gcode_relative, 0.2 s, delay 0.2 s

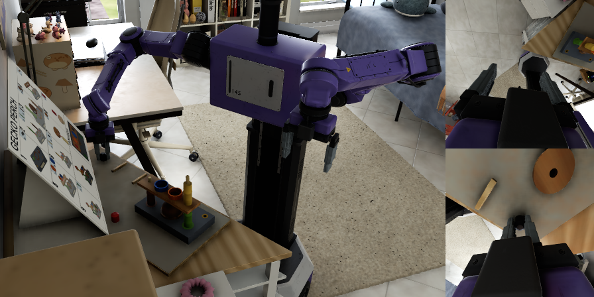R 403 -450 31, 0 0 -100, 70 -71 0, 23. L 491 310 367, -3 0 -100, -1 -100 0, 94. Base. Camera 1389 581 1006, -72 -40 -56, -51 86 3

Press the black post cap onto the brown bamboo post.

T1 G91 G1 X7.7 Y20.7 Z38.6 A-0.1 B0.2 C1.2 S0.0
